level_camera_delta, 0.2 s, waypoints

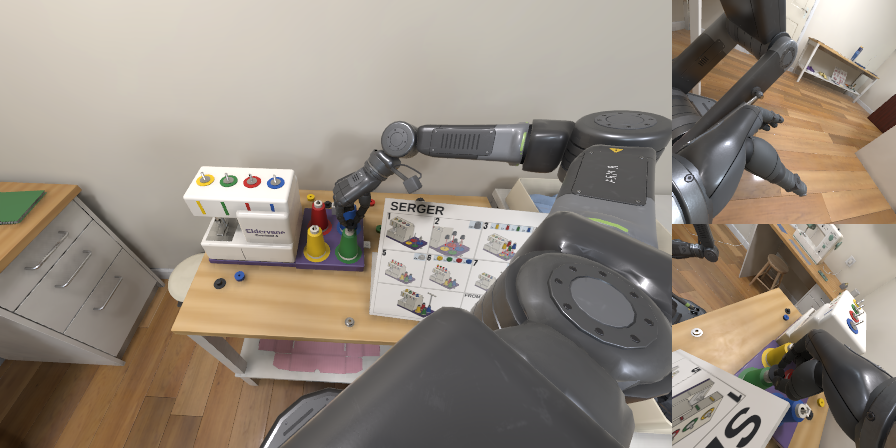R 39 491 431, 0 100 0, -97 0 -26, 6, tips 15 32 124, 16 60 126, 7 45 63, -10 43 56, -22 42 51. L -219 879 -345, 12 47 -88, -99 3 -12, 96, tips 15 12 123, 21 -106 124, 4 -106 125, -13 -107 122, -28 -104 102. Base. Head -37 49. Camera 1419, 1 76 65, 100 -1 0

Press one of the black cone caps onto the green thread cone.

R500507500499500501494t501509497i501491497m500499500r500500500l500500500 L500500500 B500500500
